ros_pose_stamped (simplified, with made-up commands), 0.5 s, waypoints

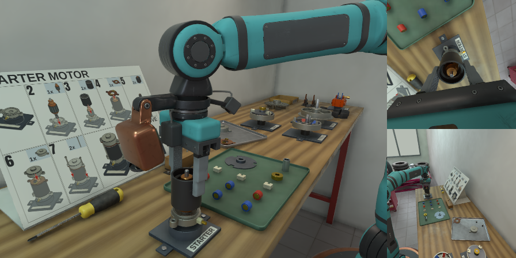R 549 422 110, 0 0 -100, -87 50 0, 55. Camera 387 825 339, 34 -90 -29, -93 -36 3
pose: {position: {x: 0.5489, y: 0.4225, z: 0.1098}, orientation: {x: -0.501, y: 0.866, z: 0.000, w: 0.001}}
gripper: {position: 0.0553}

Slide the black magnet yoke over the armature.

pose: {position: {x: 0.5488, y: 0.4225, z: 0.0916}, orientation: {x: -0.501, y: 0.866, z: 0.001, w: 0.001}}
gripper: {position: 0.0493}
